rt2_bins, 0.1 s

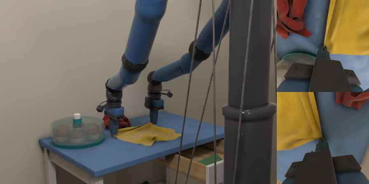R 608 -145 843, 8 0 -100, 100 5 8, 2. L 593 95 842, 9 0 -100, -99 -5 -9, 2. Base. Camera -984 1012 1401, 81 -55 -20, -56 -83 -3

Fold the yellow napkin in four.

0 128 127 128 128 129 128 156 128 128 128 127 128 128 158 128 128 128
